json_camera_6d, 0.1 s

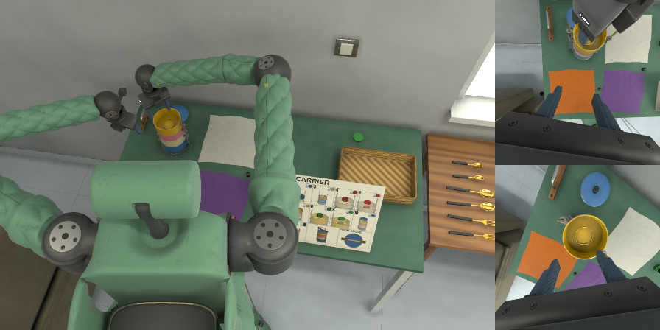R -353 -214 1777, 4 50 86, 83 -49 25, 68. L -428 -136 1644, 14 30 94, 92 32 -24, 56. Base. Camera 1672, -5 -51 -86
{"right": {"position": [-0.353, -0.214, 1.777], "rotation": [-0.554, -0.710, 0.435, 0.832, -0.494, 0.252], "gripper": 0.068}, "left": {"position": [-0.428, -0.136, 1.644], "rotation": [0.370, -0.900, 0.229, 0.918, 0.317, -0.236], "gripper": 0.056}, "base": [0.000, 0.000, 0.000]}

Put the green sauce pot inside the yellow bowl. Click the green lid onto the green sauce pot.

{"right": {"position": [-0.300, -0.219, 1.776], "rotation": [-0.624, -0.660, 0.419, 0.781, -0.551, 0.295], "gripper": 0.068}, "left": {"position": [-0.427, -0.136, 1.644], "rotation": [0.371, -0.900, 0.229, 0.918, 0.318, -0.236], "gripper": 0.056}, "base": [0.000, 0.000, 0.001]}
